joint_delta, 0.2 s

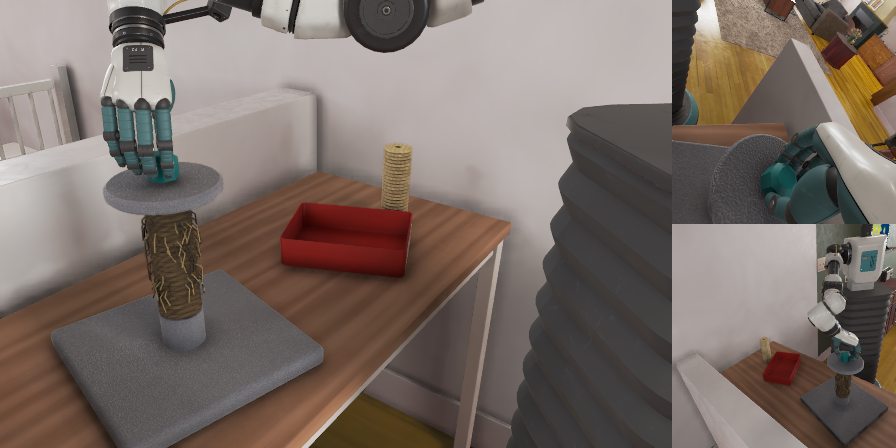R joints 63 13 42 44 -111 -93, 585 -259 301, 0 0 -100, -9 100 0, 30, tips 16 25 124, 22 71 125, 4 70 125, -12 66 121, -28 68 110. Torso joints 437. Base. Camera 455 420 536, -12 -89 -44, -99 12 1

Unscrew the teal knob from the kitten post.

R494500521506501529486t499505499i500497500m500498500r500500500l500500500 B500500500
